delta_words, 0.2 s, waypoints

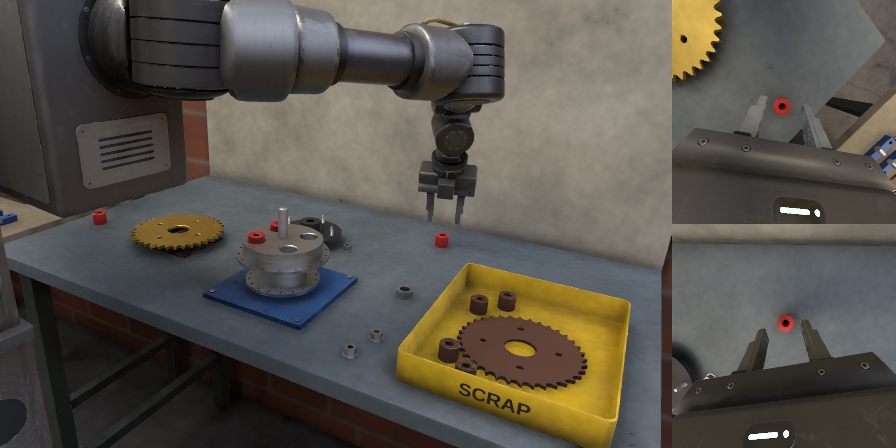R 241 396 1086, 8 94 33, 97 0 -24, 46. L -526 395 1169, 0 94 -34, -100 0 -1, 46. Base. Camera 471, 1 36 93, 100 -3 0

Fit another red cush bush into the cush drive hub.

R right 1 down 5 away 2 L left 1 down 6 B500500500
